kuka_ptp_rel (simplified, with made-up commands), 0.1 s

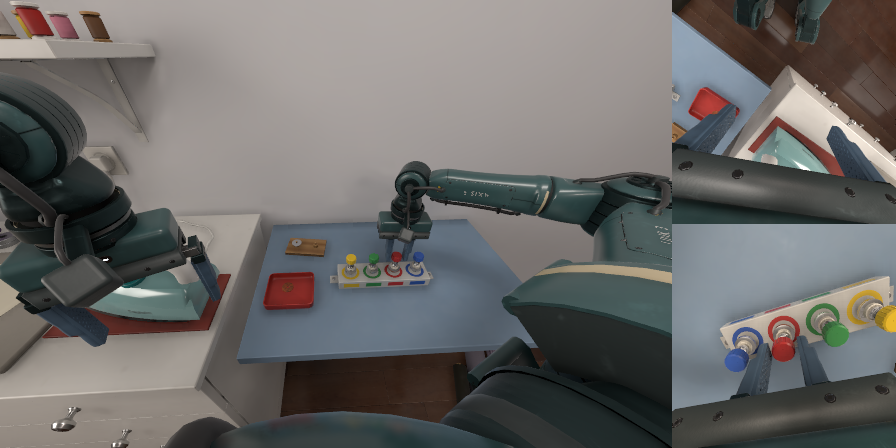R joints 83 78 -88 113 -94 86 -115, 388 -370 86, -1 0 -100, 50 87 -1, 32. L joints 104 30 -80 117 -71 99 -91, 343 75 247, 0 0 -100, 0 100 0, 110. Torso joints 353. Base. Camera 106 -41 495, 70 -38 -61, -48 -88 0

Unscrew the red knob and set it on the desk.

R: PTP_REL {A1 -0.55, A2 -0.01, A3 0.56, A4 0.09, A5 -0.26, A6 0.03, A7 11.42}
